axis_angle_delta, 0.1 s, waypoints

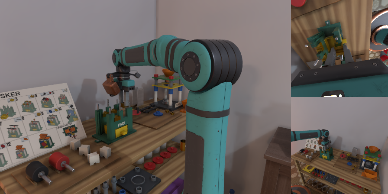R 594 -178 175, 0 0 -100, -100 -6 0, 25. Base. Camera -149 453 464, 66 -70 -26, -73 -69 0

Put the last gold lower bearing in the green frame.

position: 0.0 0.1 -0.8; rotation: 0.52 -0.82 -0.23 0.1; gripper: 0.0
base: -0.1 0.0 0.0
